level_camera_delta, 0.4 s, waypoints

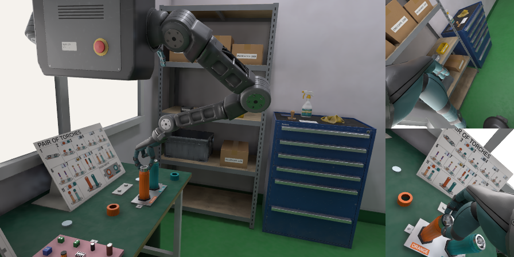R -186 406 1010, 0 100 1, -96 -1 28, 27, tips 15 26 124, 24 67 125, 7 67 125, -10 43 56. L -217 -25 1529, -1 100 0, -77 0 -64, 96, tips 15 12 123, 21 -106 124, 4 -106 125, -13 -107 122. Base. Camera 563, 1 22 97, 100 -4 0

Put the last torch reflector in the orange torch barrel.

R500504500500500500485t501511497i499493498m500495498r500499501 L500500500 B500500500
